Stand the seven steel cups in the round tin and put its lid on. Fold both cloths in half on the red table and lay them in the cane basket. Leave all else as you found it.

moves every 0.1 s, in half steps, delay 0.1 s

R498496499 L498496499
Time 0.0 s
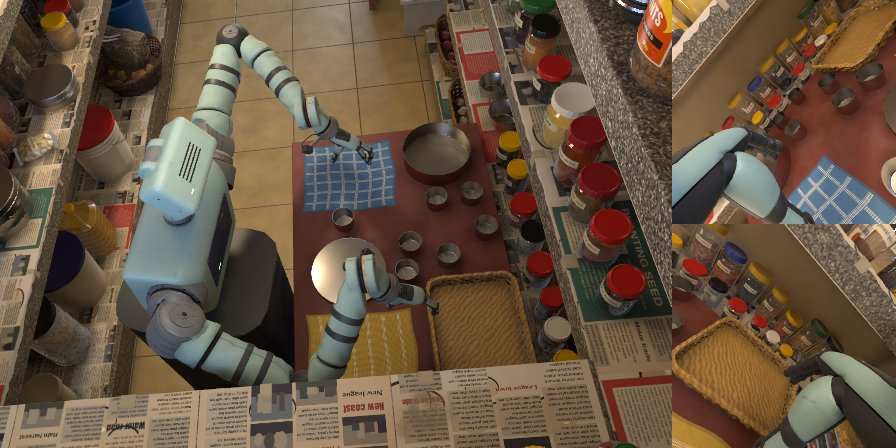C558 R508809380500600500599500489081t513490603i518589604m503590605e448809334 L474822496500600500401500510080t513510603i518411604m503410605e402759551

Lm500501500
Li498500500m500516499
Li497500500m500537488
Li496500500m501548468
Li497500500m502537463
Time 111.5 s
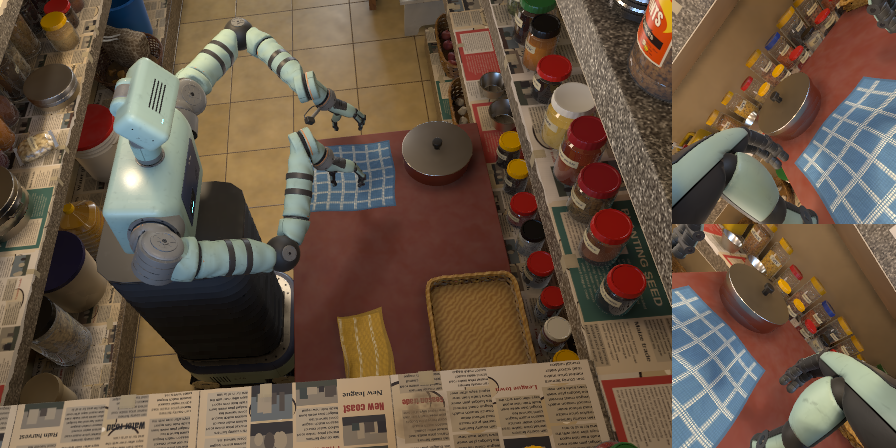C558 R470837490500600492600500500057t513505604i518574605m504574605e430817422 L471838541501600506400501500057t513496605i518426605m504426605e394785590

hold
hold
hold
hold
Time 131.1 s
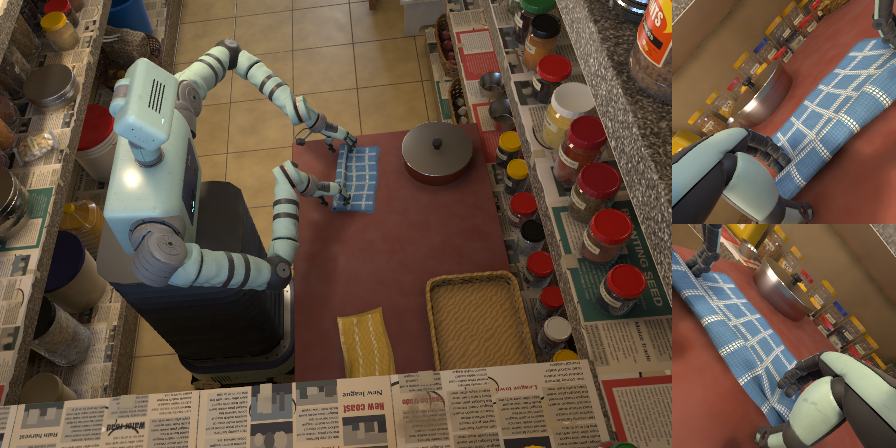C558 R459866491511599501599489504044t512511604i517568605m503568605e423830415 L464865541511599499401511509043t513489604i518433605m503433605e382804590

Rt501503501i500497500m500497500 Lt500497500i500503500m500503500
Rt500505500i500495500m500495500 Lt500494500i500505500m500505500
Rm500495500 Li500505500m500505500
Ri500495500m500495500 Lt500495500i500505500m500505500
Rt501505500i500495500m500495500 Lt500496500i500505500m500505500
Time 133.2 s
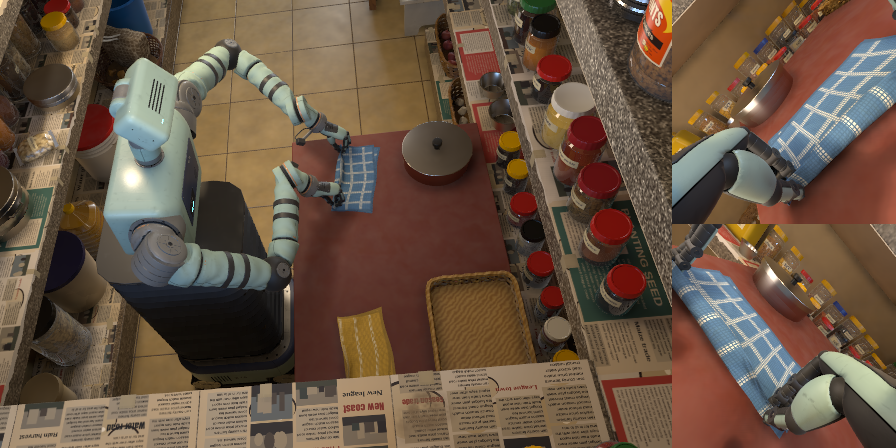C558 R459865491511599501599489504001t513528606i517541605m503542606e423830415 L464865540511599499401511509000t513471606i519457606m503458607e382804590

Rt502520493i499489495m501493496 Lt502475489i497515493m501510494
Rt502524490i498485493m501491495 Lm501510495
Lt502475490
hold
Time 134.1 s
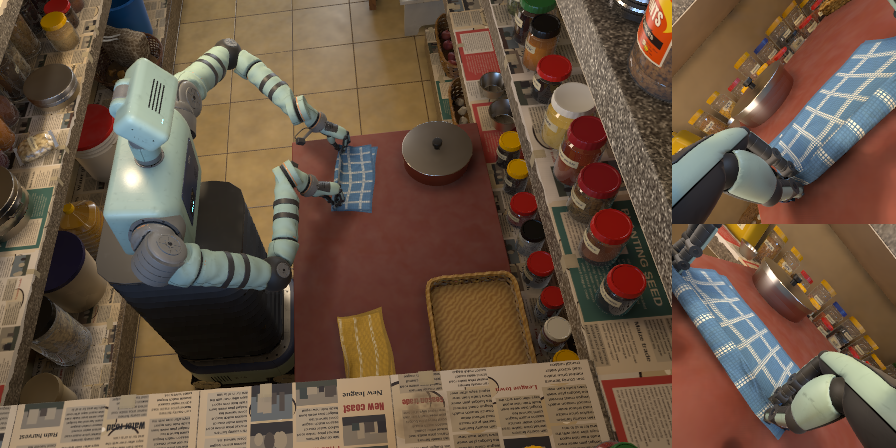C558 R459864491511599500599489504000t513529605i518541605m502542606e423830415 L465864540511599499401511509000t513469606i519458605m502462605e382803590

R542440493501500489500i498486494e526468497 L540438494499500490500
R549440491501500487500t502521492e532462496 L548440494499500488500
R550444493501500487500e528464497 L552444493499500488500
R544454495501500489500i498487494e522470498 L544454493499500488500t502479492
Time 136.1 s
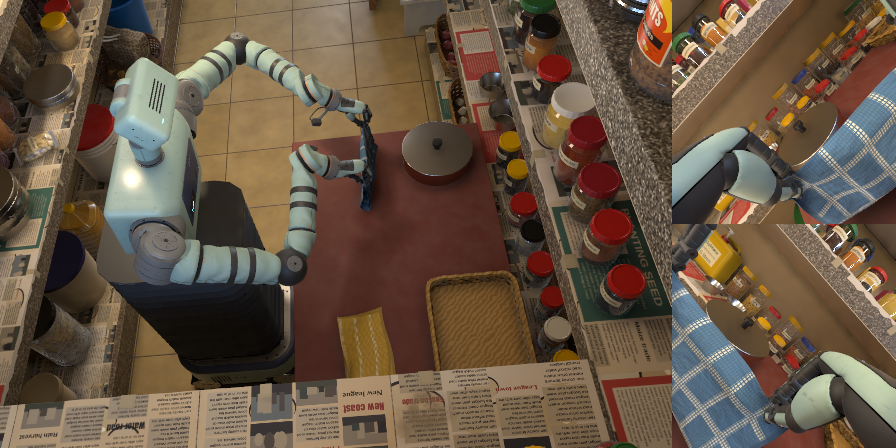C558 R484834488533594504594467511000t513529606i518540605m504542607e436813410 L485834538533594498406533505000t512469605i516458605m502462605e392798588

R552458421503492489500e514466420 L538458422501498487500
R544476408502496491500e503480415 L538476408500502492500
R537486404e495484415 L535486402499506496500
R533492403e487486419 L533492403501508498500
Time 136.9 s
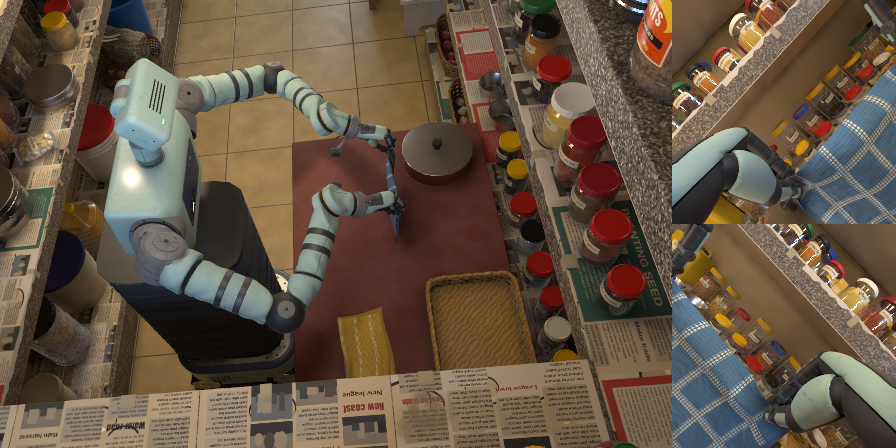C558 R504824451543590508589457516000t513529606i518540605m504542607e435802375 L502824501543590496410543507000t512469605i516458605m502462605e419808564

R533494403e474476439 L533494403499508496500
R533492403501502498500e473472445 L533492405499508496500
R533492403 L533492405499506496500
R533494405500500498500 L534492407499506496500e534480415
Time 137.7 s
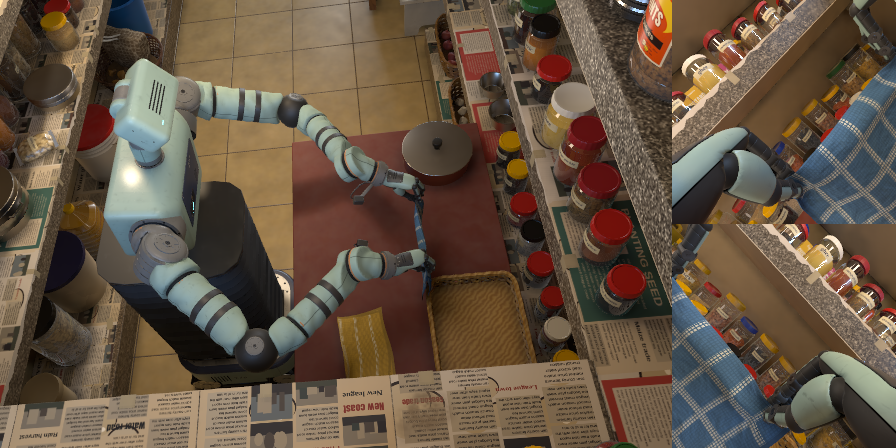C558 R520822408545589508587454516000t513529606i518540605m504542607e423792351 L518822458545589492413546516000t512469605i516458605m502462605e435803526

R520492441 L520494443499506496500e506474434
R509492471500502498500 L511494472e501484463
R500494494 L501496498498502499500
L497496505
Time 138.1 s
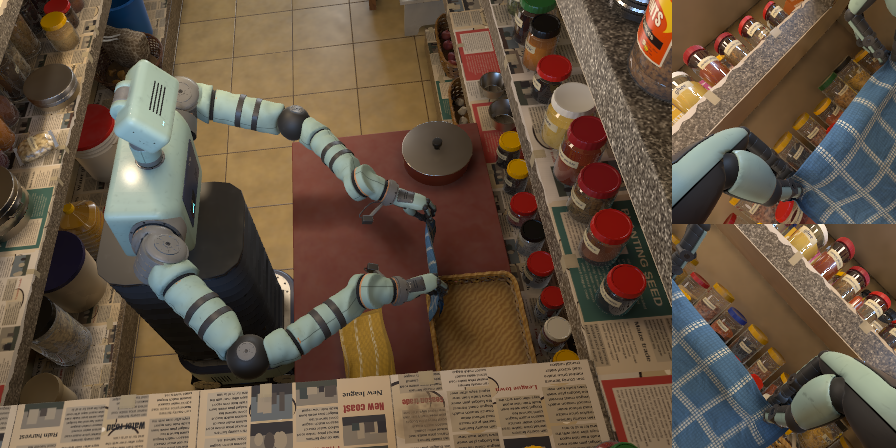C558 R525821394546588509587453515000t513529606i518540605m504542607e421788348 L523821444546588491414547520000t512469605i516458605m502462605e437798513

hold
hold
hold
L497496503
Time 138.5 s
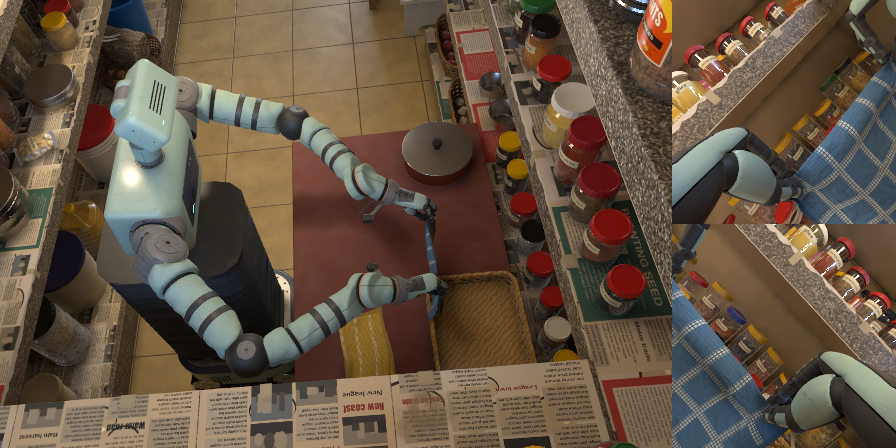C558 R525821394547588508587453515000t513529606i518540605m504542607e421788348 L523821444546588490414547520000t512469605i516458605m502462605e437798513

R497496505 L497496505
hold
hold
R497496503
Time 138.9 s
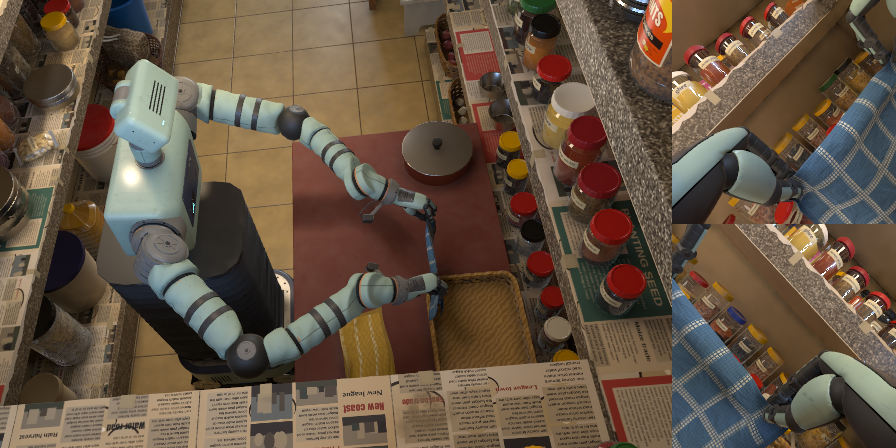C558 R525821395547588508587453515000t513529606i518540605m504542607e421789348 L523821445546588490414548520000t512469605i516458605m502462605e437798513

hold
hold
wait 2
R496496501500498500500
hold
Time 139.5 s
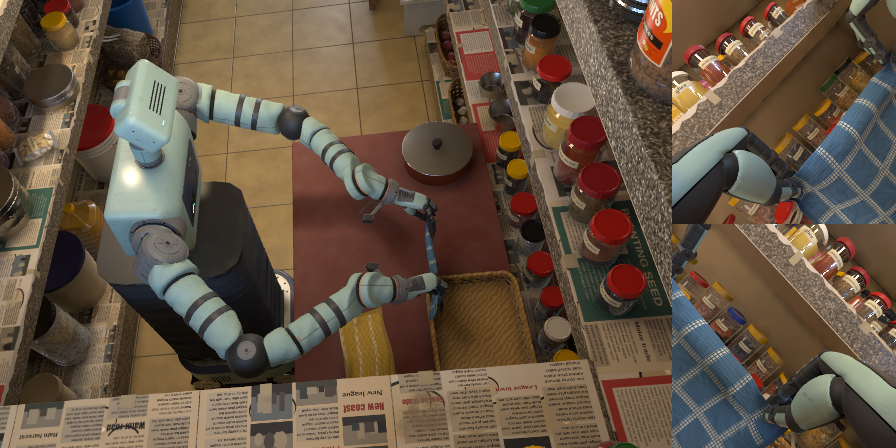C558 R525821395547588508587453515000t513529606i518540605m504542607e421789348 L523821445546588490414548520000t512469605i516458605m502462605e437798513

hold
R499496504e502532510
Re498562515
Re497572519
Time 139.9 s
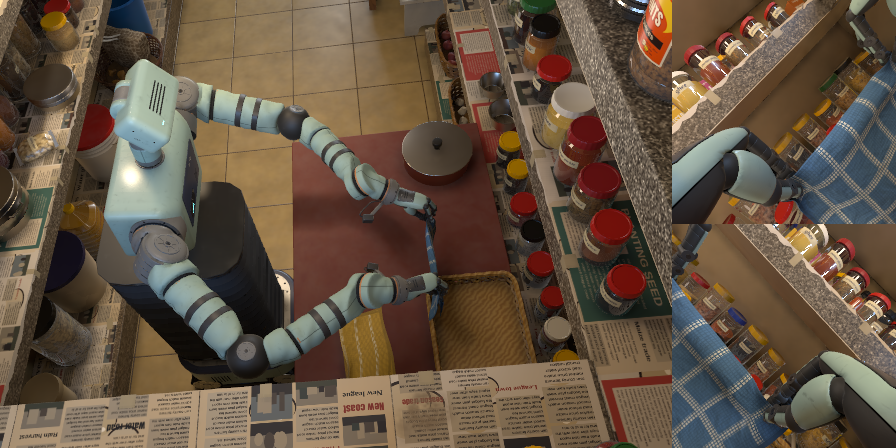C558 R525821395546588509587453516000t513529606i518540605m504542607e421791349 L523821445546588490414548520000t512469605i516458605m502462605e437798513

Re496572526
Re498574533
Re498572542 L497496503
R497496503e500570549
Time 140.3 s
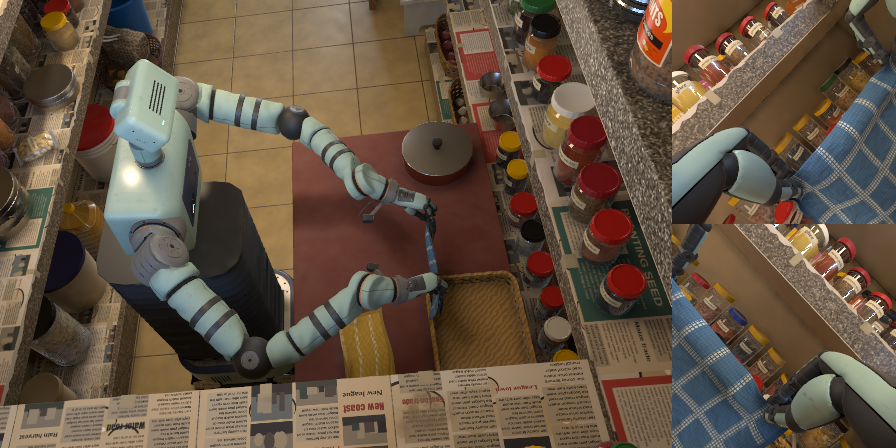C558 R525821395546588509587453516000t513529606i518540605m504542607e420806353 L524821445546588490414548520000t512469605i516458605m502462605e437798513

Re501562553
R496498501
hold
hold
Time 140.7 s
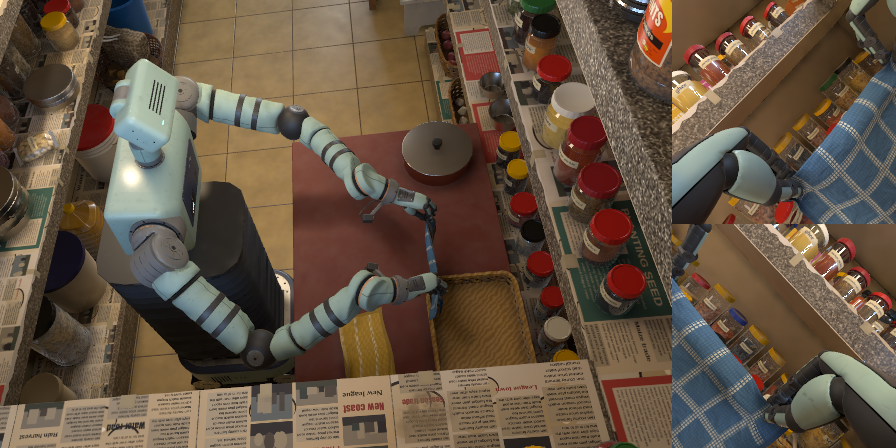C558 R525822395546588509587453516000t513529606i518540605m504542607e419818362 L523821445546588490414547520000t512469605i516458605m502462605e437798513

hold
hold
B504496500
B512489501
B521480501
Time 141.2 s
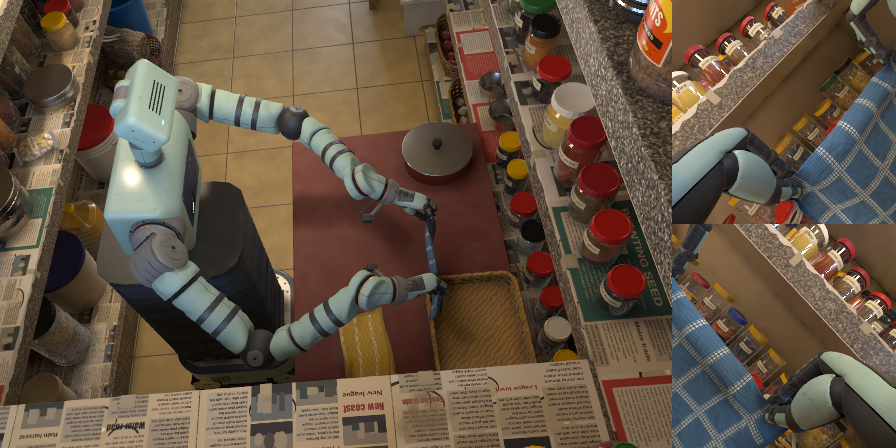C558 R525821395546588508587453516000t513529606i518540605m504542607e420818361 L524821444547588490414548520000t512469605i516458605m502462605e437798512

B529471501
B537465502
B542460502
B544457502
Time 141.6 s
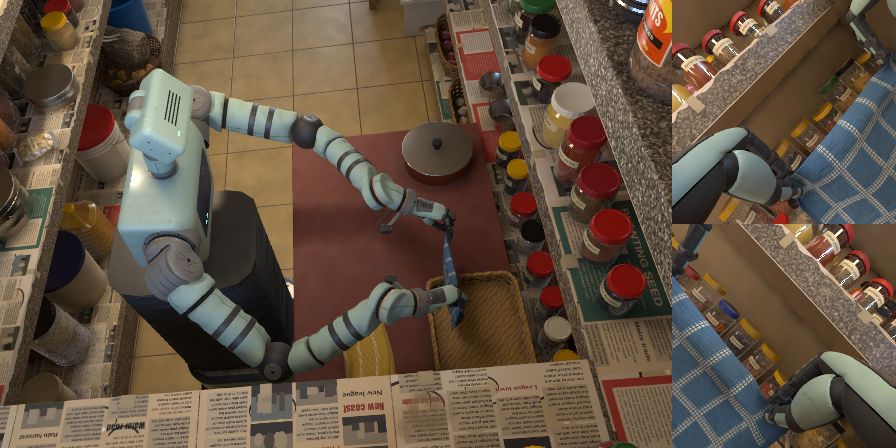C558 R538821384546588509587453516000t513529606i518540605m504542607e433818351 L537821434546588490414548519000t512469605i516458605m502462605e450798501

B544457502
L494494501500500500500 B542460502
B539463502
L493494506 B533469502
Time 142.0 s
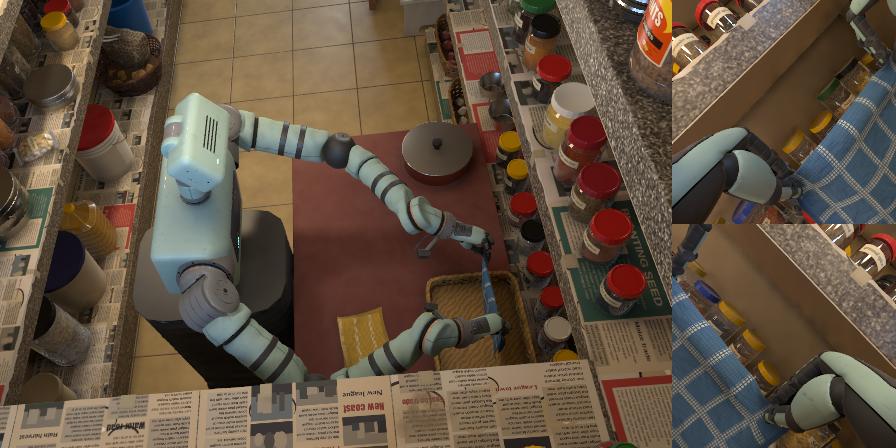C558 R559822367546588509587453516000t513529606i518540605m504542607e453818333 L557821417546588490414547519000t512469605i516458605m502462605e470798485

B525476501
B515485500
B506493500
hold
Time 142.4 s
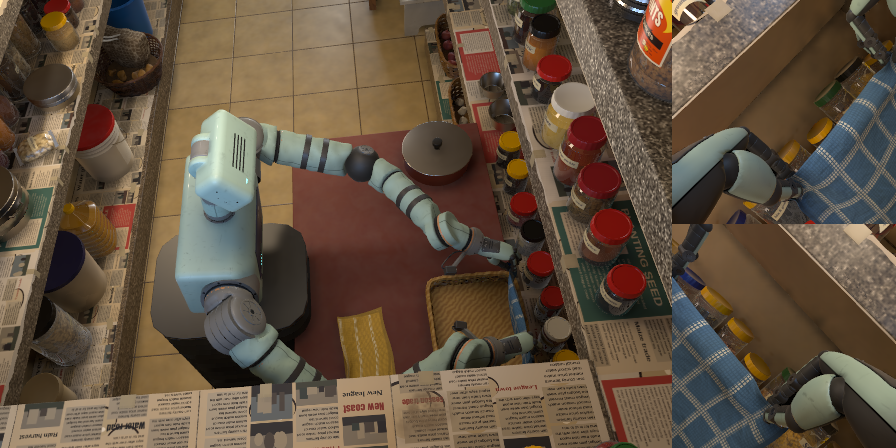C558 R572822357546588509587453517000t513529606i518540605m504542607e465818323 L570822407546588491414547519000t512469605i516458605m502462605e481799475

hold
hold
hold
hold
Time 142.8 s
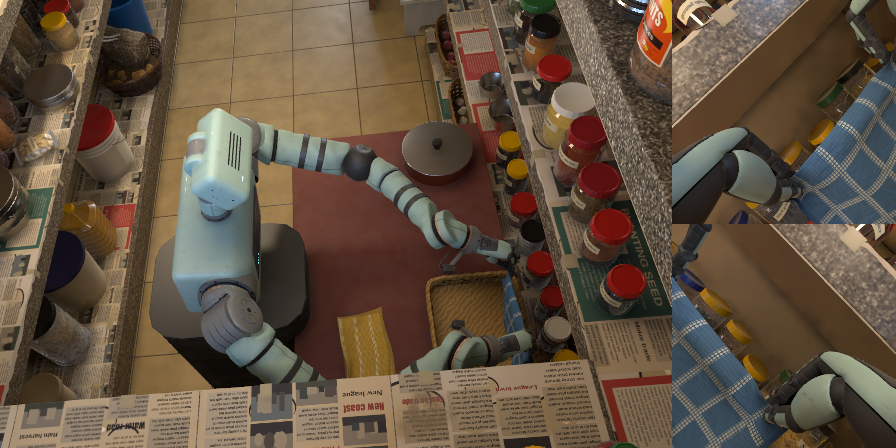C558 R570821358546588509586453517000t513529606i518540605m504542607e466818323 L568821408547588490414548518000t512469605i516458605m502462605e481798475

hold
hold
hold
hold
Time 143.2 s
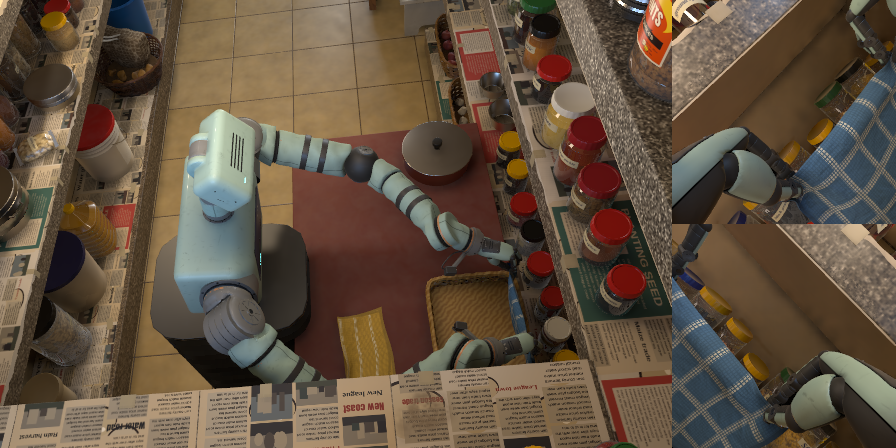C558 R571822357546588509587453517000t513529606i518540605m504542607e466818323 L569821407546588491414547519000t512469605i516458605m502462605e481798474

hold
hold
hold
hold
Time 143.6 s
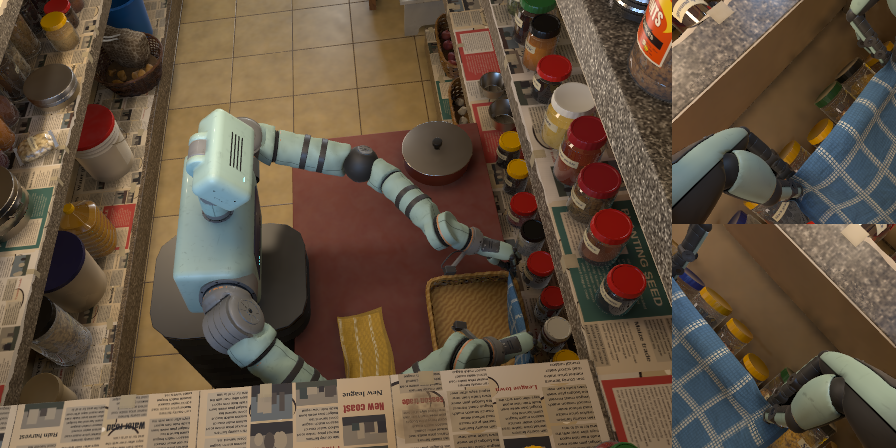C558 R571822357546588509587453517000t513529606i518540605m504542607e466818323 L569821407546588491414547519000t512469605i516458605m502462605e481798474

hold
hold
hold
hold
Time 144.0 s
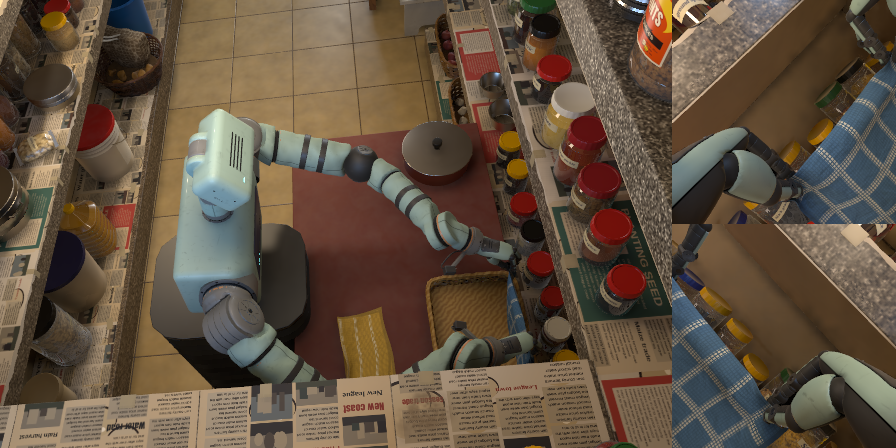C558 R571821357546588509587453517000t513529606i518540605m504542607e466818323 L569821407546588490414547519000t512469605i516458605m502462605e481798474

hold
hold
R496500501 L496500501
R496522501500500498500 L494522501500500498500
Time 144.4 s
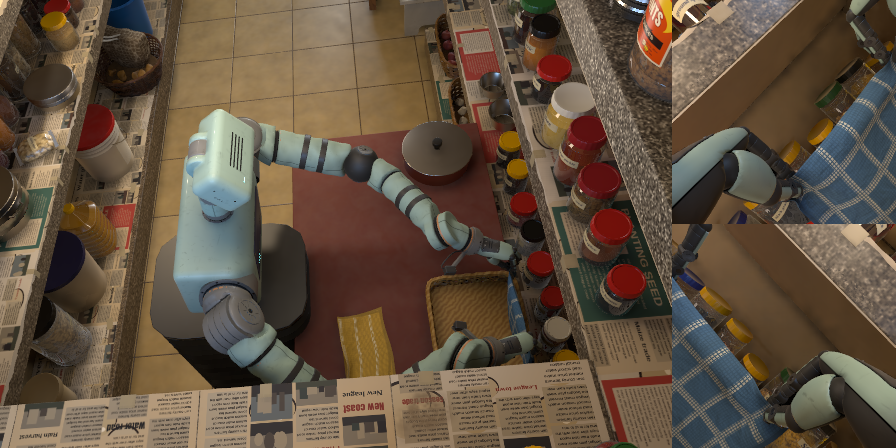C558 R571822357546588509587453517000t513529606i518540605m504542607e466818323 L569821407546588491414547519000t512469605i516458605m502462605e481798474

R494546500 L492548500499500496500
R489564499501500496500 L489566499
R483572496 L483572498
R468566498499500502500 L468564498501500504500
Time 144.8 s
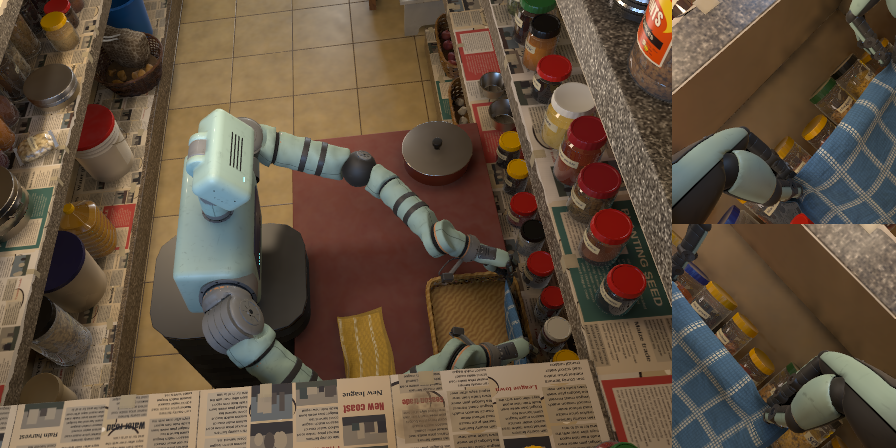C558 R570831357548587509586451517000t513529606i518540605m504542607e462823323 L568831407548587490415549518000t512469605i516458605m502462605e479804474

R454556497498502509500 L454556497502502508500e486532510
R446548499499502513500 L446550499501500512500e487530514
R444544500497500513500 L445546502502500514500e485530512
R446544499497500513500 L444546500503500514500e484530510
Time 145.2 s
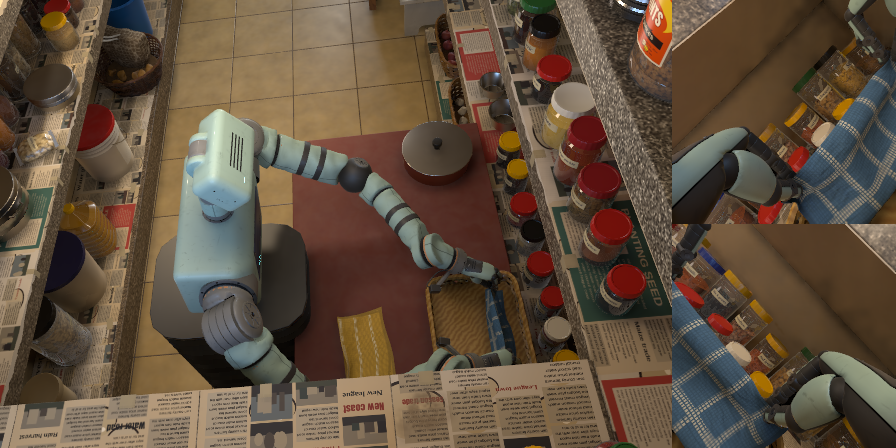C558 R561845356543590508588456516000t513529606i518540605m504542607e454829322 L559845406543590491412544519000t512469605i516458605m502462605e476812476

R446544499497500513500 L444544498503500512500e484530508
R444544498497500513500 L444544498501500512500e482532509
R444540498499500511500 L444538500501502510500e479530507
R450532498498500507500 L451532500502502508500e481526507
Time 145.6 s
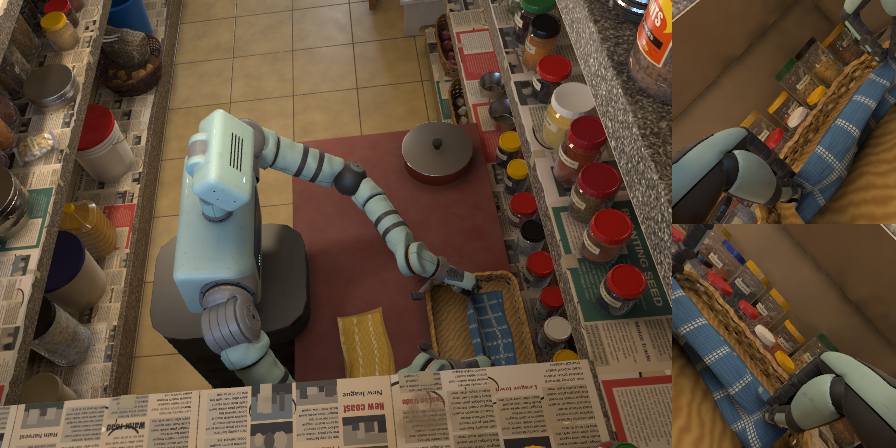C558 R549856355535594506592465517000t513529606i518540605m504542607e445833319 L547855406534594492408535520000t512469605i516458605m502462605e472819478

R459522500499500504500 L459524500501500506500e486520503
R478512502 L475512500
R492502502
L499498502
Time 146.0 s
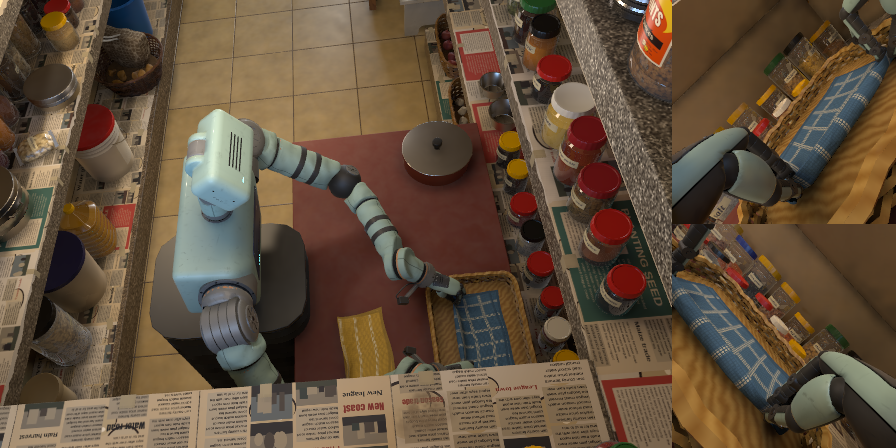C558 R541861355531595506593468517000t513529606i518540605m504542607e439836318 L539861405531595493407531520000t512469605i516458605m502462605e469824480

hold
hold
R498496500
R500496500
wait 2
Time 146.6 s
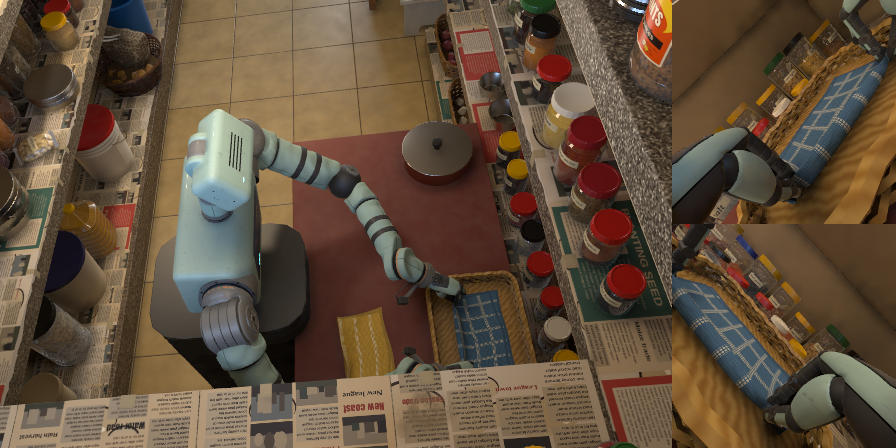C558 R541862355531595506593469517000t513529606i518540605m504542607e439836318 L539861405530595493407531521000t512469605i516458605m502462605e469824480

hold
Lt499503499i501496501m500496500
hold
Lm500496500
Lt498506500i501496501m500496501
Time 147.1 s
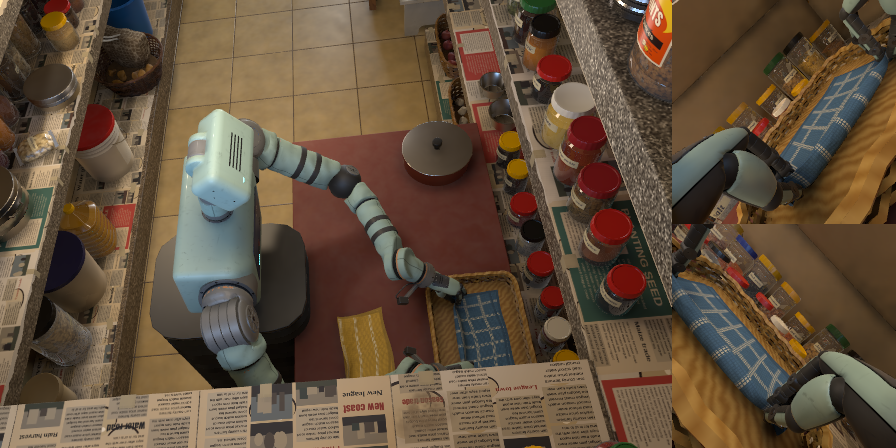C558 R541862355531595506593469517000t513529606i518540605m504542607e439836318 L539861405530595493407531521001t512470605i517455606m502459605e469824480

Lt499507500i500496501m501496500
Li500496501m501496500
Li500496501m501496500
Li500496501m501496500
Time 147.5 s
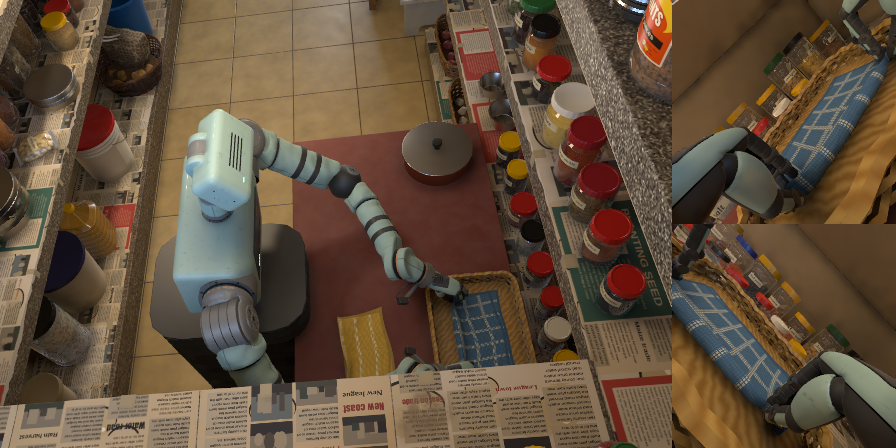C558 R541862355531595506593469517000t513529606i518540605m504542607e439836318 L539861405530595493407531521012t511477605i517450607m503454605e469824480

Li500496501m501496500
Li500496501m500496500
Li500496501m500496500
Lm500496500
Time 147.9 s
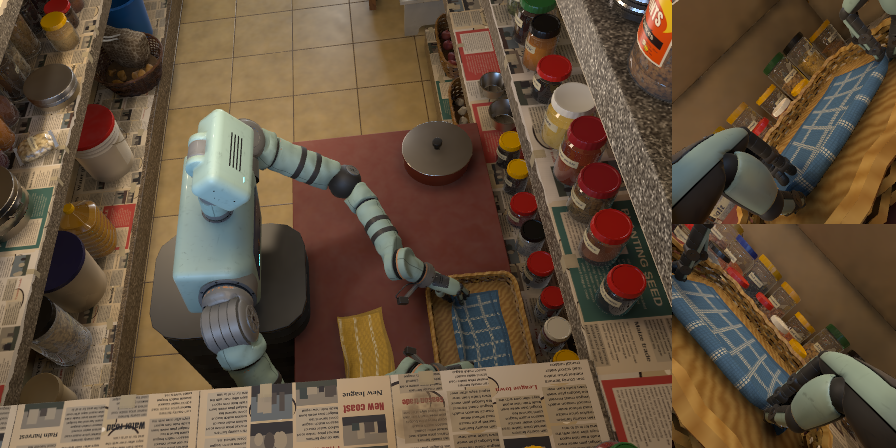C558 R541862355531595506593469517000t513529606i518540605m504542607e439836318 L539861405530595493407531521017t511478605i517446608m504450605e469824480

Rt499505498i499503501m500504500 Li500496500m500496499
Rt498496499i499504501 Lm500496499
Rm500504500 Lm500495500
Rt498494500i499504501m500504500 Lm500494501
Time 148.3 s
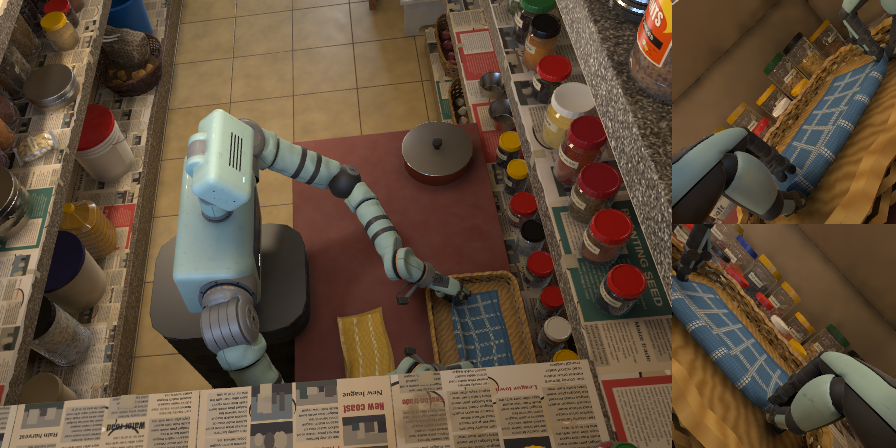C558 R541862355531595506593469517002t512529605i517542605m504545606e439836318 L539861405530595493407531521020t511478605i517445608m504445604e469824480

Rt499494500m500504500 Lm500494501
Rm500504500 Lm500494501
Ri500504501m500504500 Lm500494500
Rt500499500i500504501m500504500 Lm500494500
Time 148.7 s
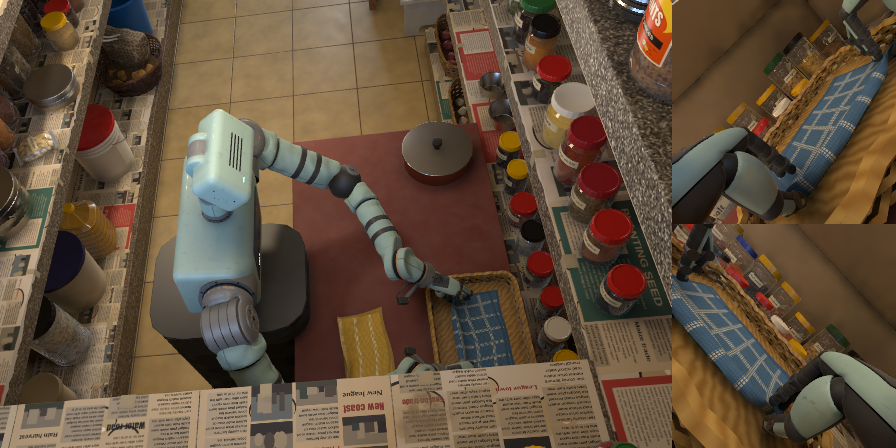C558 R541862355531595506593469517012t511523605i517544606m504550606e439836318 L539861405530595493407531521024t511478605i517445608m504438606e469824480

Rm500504500 Lm500494500
Ri500504501m500504500 Lm500494500
Ri500504501m500504500 Lm500494500
Ri500504501m500504499 Lm500496500
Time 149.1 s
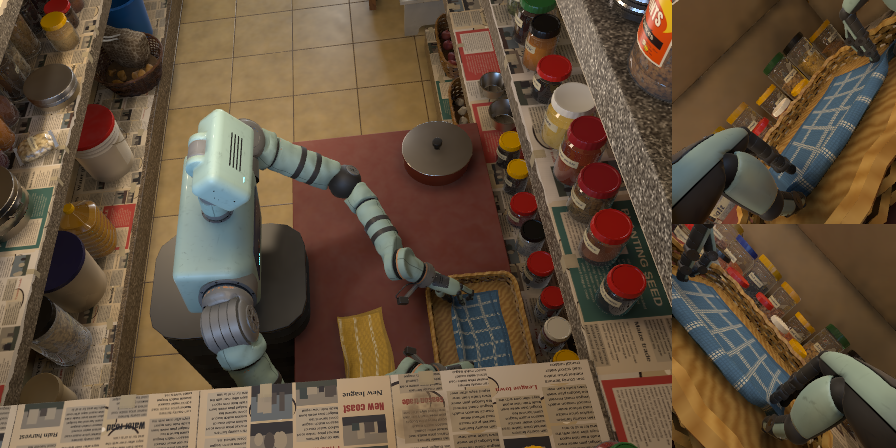C558 R541862355531595506593469517017t511522605i517548607m504554606e439836318 L539861405530595493407531521027t511478605i517445608m504431606e469824480

Ri500504501m500504499
Ri501504501m500504499
Ri501504501m500505500
Ri500504500m500506500
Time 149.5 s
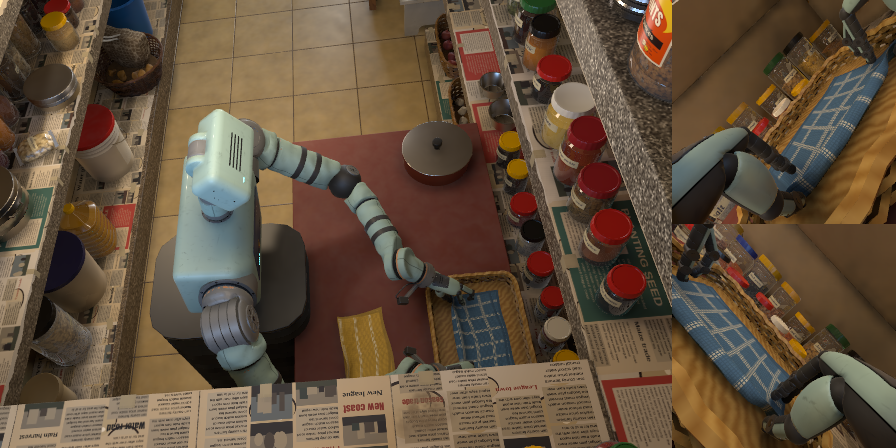C558 R541862355531595506593469517022t511522605i517553608m504559605e439836318 L539861405530595493407531521029t511478605i517445608m504428606e469824480

Ri500504500m500506500
Rm500506500
Rm500507500
Rm500507500
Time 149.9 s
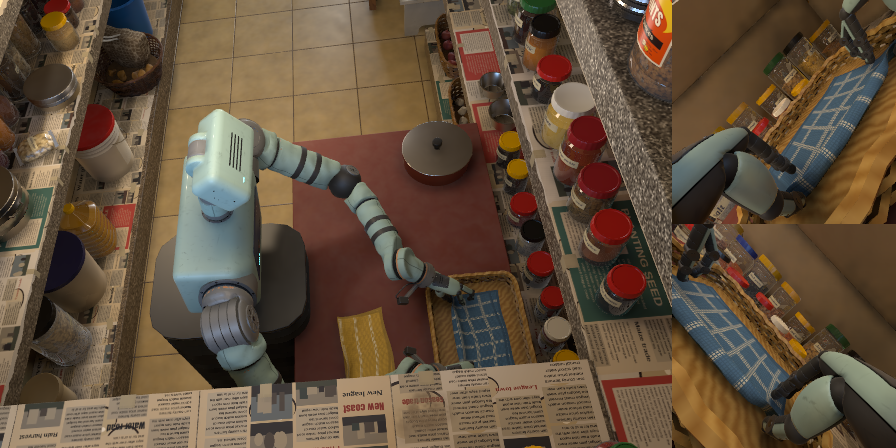C558 R541862355531595506593469517025t511522605i517553608m504566605e439836318 L539861405530595493407531521029t511478605i517444608m504428606e469824480

Rm500507500
hold
Li501496501
hold
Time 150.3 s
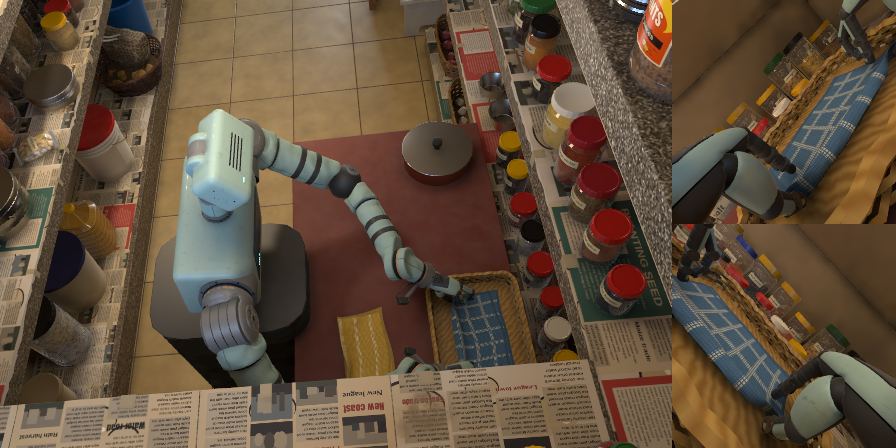C558 R541862355531595506593469517029t511522605i517553608m504573605e439836318 L539861405530595493407531521029t511478605i517444608m504428606e469824480

hold
R483478498t502500500i500500497m500483500 L483476504t502500500i500502497m500511500
R470458497498500500500 L468454510
R478438510497498505500i501502498 L472434520501494504500m500511500
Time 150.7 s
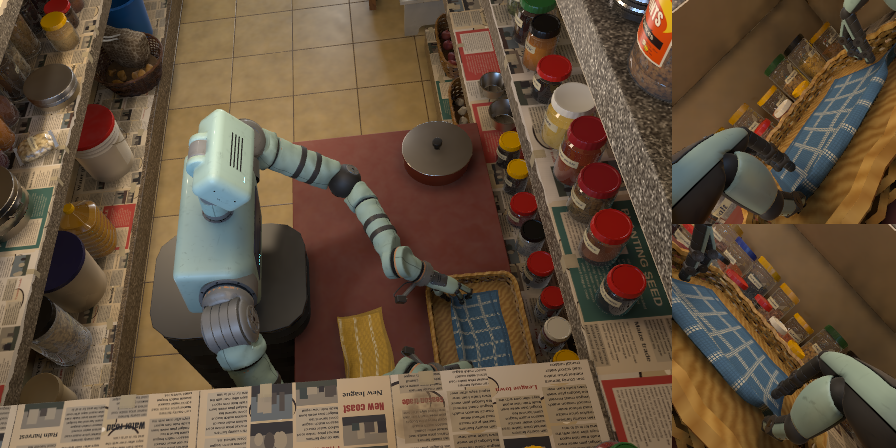C558 R539859354531595506593469517025t512522605i517553607m504567606e438835317 L536858406530595493407531520027t512478605i518443607m504433606e468824481

R495426528498496507500i501504499 L485426529501486510500m500508500e507490504
R508438554495494512500 L490440542502480516500e506492500
R514456577494492518500i500502500 L489460552503474520500
R516466587493492520500 L486470557503472520500e505494505
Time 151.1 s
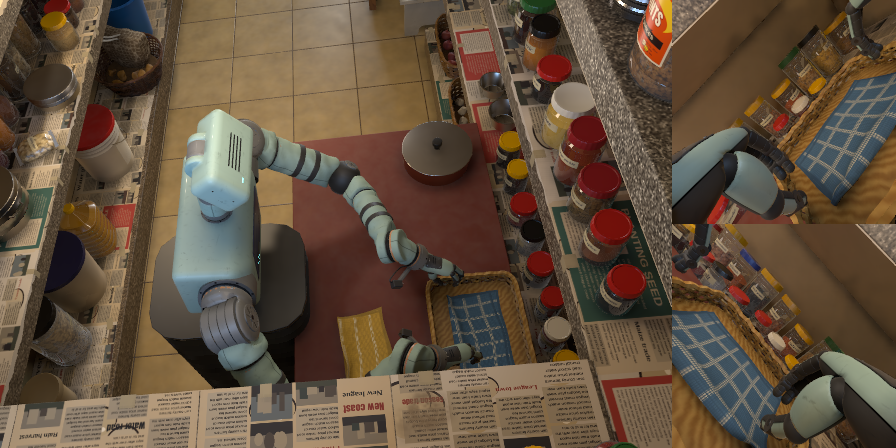C558 R538846363524597504595476521022t513522605i518556605m504557605e444831316 L533846413522597497403523510022t513478605i518444606m504443606e469824483

R514468587491492521500 L486472557503470520500e508488508
R513468590493490520500 L486470557503470520500e507490502
R512468586492490518500 L485472555503472520500e507488504
R509474568494492516500 L487476547503478518500e507490502
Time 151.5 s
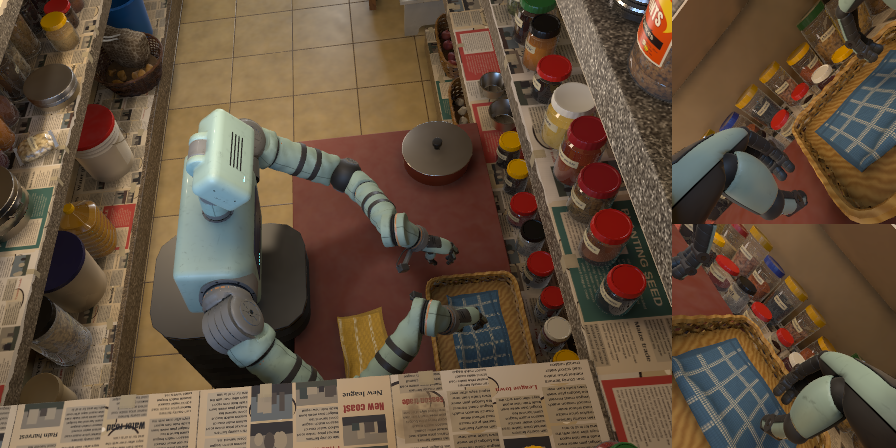C558 R541840382508600499596492529022t513522605i518557606m504557605e462826328 L530840425508600502401508489022t513478605i518444606m504443606e469823485

R507482550497496511500 L490482534503484514500e503496495
R503488526497498505500 L494490516501490506500
L497494505500496502500
hold
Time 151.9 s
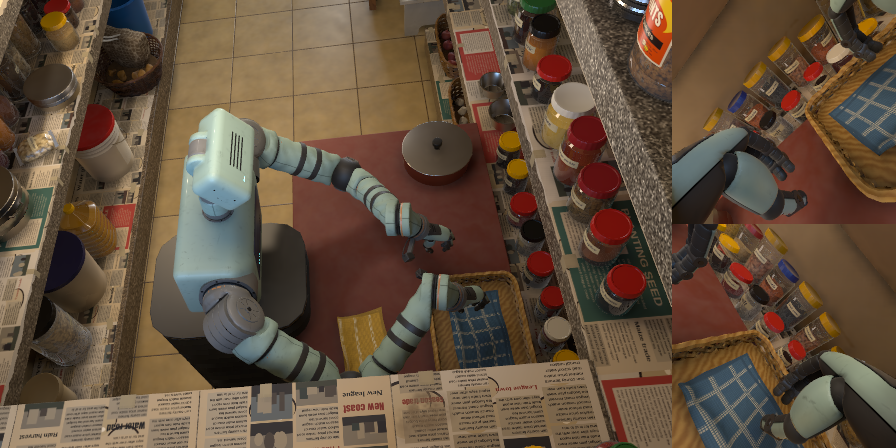C558 R543837390501600496595500531022t513522605i518557606m504557605e471822337 L528838432500600503402501479022t513478605i518444606m504443606e470823485

R496496501502500500500
B499500499
B492499493
R498496500 B478498481
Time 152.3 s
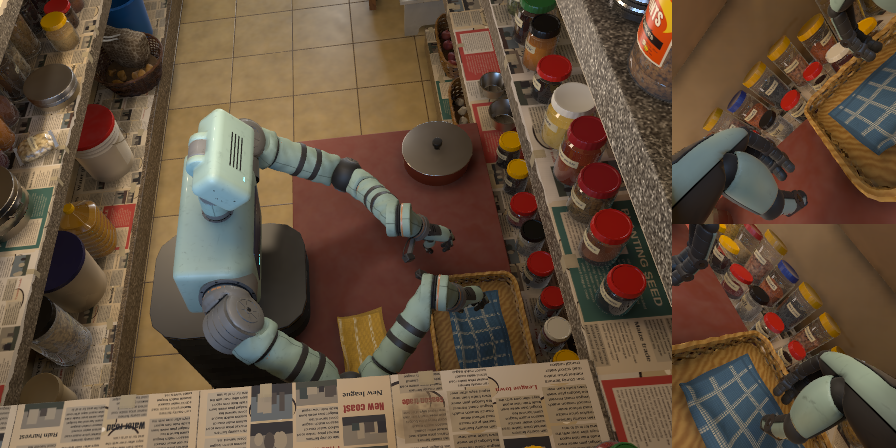C558 R543838390501600497595500531022t513522605i518557606m504557605e471822337 L528838431499600503402500479022t513478605i518444606m504443606e470823484

B464496468
B452495458
B445495452
B443496450
